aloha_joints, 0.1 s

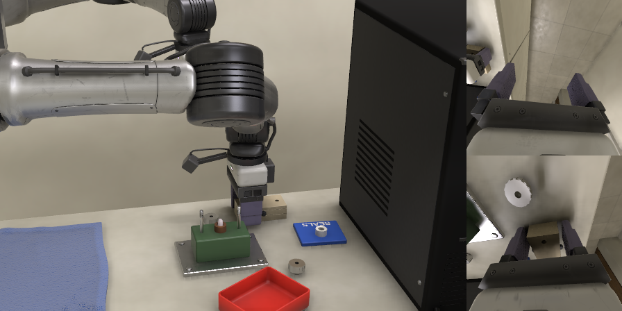R joints 93 14 -121 92 93 -60 77, 509 -32 16, 0 0 -100, 1 100 0, 58. L joints 90 45 -92 118 89 -88 73, 450 175 161, 0 0 -100, 0 100 0, 94. Torso joints 387. Camera 223 -1149 650, 21 89 -42, 97 -22 1
[1.564, 0.788, -1.597, 2.067, 1.550, -1.544, 1.281, 1.00, 1.625, 0.246, -2.103, 1.599, 1.616, -1.051, 1.336, 0.62, 0.387]

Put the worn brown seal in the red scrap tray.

[1.564, 0.788, -1.597, 2.066, 1.550, -1.544, 1.281, 1.00, 1.647, 0.243, -2.116, 1.606, 1.636, -1.043, 1.335, 0.62, 0.387]
